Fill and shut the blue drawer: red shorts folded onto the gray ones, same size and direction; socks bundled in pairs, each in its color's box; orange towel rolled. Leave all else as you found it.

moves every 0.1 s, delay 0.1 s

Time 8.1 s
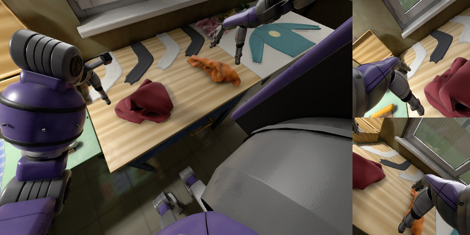C563 R542567343500600500441500581096t515488623i521606624m504606625r487607622e581464281 L432584316500600500560500420096t515512623i521394624m504394625r487393622e423578238 E463563

hold
B497500500
B489500499
B478500498
B466500497
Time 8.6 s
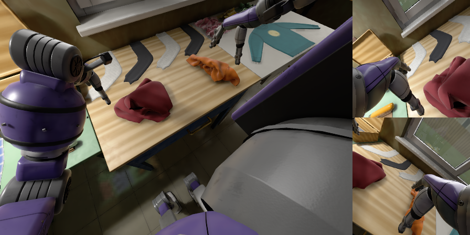C563 R542567343500600500441500581096t515488623i521606624m504606625r487607622e580464281 L432584316500600500559500420096t515512623i521394624m504394625r487393622e423578238 E463563

B456500496
B447500496
B442500495
B437501495
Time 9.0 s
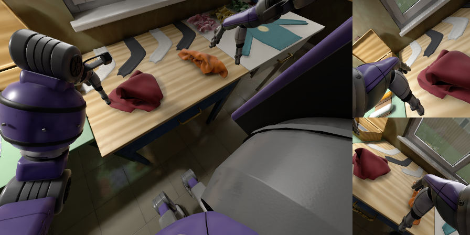C563 R542567343500600500441500580096t515488623i521606624m504606625r487607622e579464283 L432584316500600500559500420096t515512623i521394624m504394625r487393622e421578240 E463563

B435501494
B434500494
B436500495
B439500495
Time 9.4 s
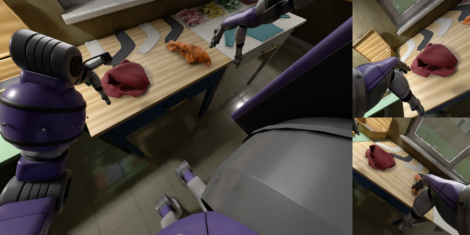C563 R542567343500600500441500580096t515488623i521606624m504606625r487607622e578464284 L432584316500600500559500420096t515512623i521394624m504394625r487393622e421578241 E463563

B445500495
B452500496
B460500497
B470500498
